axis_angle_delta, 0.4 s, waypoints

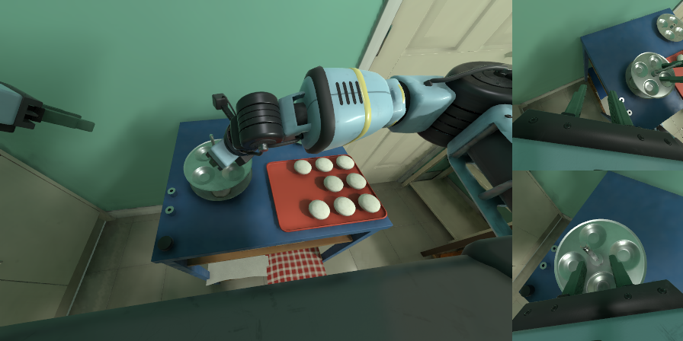R 519 43 913, 43 42 -80, 70 -71 1, 42. L 548 319 1029, 48 -36 -80, -60 -80 0, 40. Base. Camera 206 -9 1249, 60 -8 -79, -13 -99 0

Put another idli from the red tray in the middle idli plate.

right position: -0.5 -4.4 1.2; rotation: -0.03 0.46 -0.89 13.3; gripper: 6.6
left position: 0.0 -0.1 0.0; rotation: 0.16 -0.51 -0.85 0.6
base: 0.0 0.0 0.0
